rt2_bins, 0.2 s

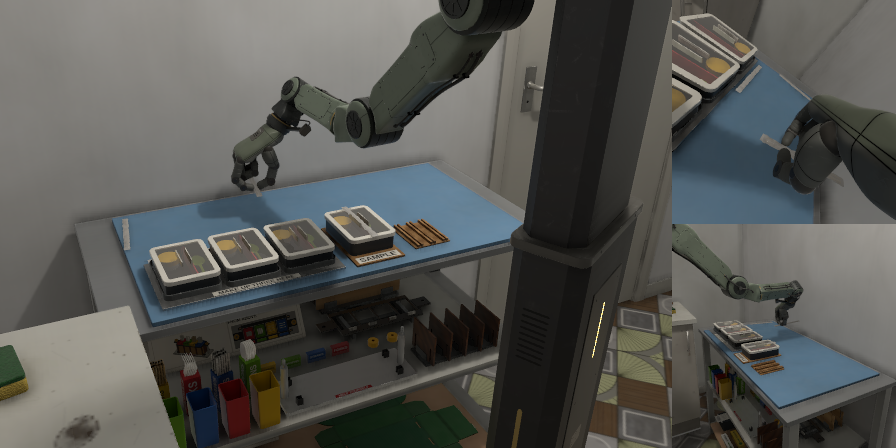R 721 -120 905, 0 0 -100, 55 83 0, 0, tips 22 42 128, 24 68 131, 8 53 77, -14 52 69. Base. Camera -414 986 1599, 55 -70 -45, -78 -62 1

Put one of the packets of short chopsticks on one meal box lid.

0 128 128 143 128 128 128 255 128 128 128 128 128 128 128 128 128 128 128 128 128 128 128
